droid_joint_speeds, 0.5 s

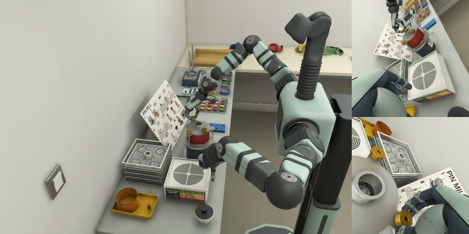R joints 132 48 17 105 13 -2 -63, 528 -296 215, -1 -1 -100, 91 42 -1, 19, tips 10 22 104, 20 54 104, 5 53 105, -9 36 47. L joints 132 72 55 132 48 -13 -85, 388 196 294, 0 0 -100, -49 87 0, 41, tips 13 -2 104, 12 -76 106, 5 -37 63, -8 -34 56. Torso joints 818. Base. Camera 303 1048 1118, 19 -81 -55, -98 -20 -5

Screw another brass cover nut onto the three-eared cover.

[-0.25, -0.60, 0.46, 0.05, 1.36, 0.52, 2.49, 0.96, 0.002, 0.000, 0.000, 0.000, 0.000, 0.000, 0.000, 0.000, 0.000, 0.000, 0.000, 0.000, 0.00, 0.00, 0.00, 0.00, 0.00, 0.00, 0.00, 0.49, 0.000, 0.000, 0.000, 0.000, 0.000, 0.000, 0.000, 0.000, 0.000, 0.000, 0.000, 0.000, 0.000, 0.000, 0.000, 0.000]
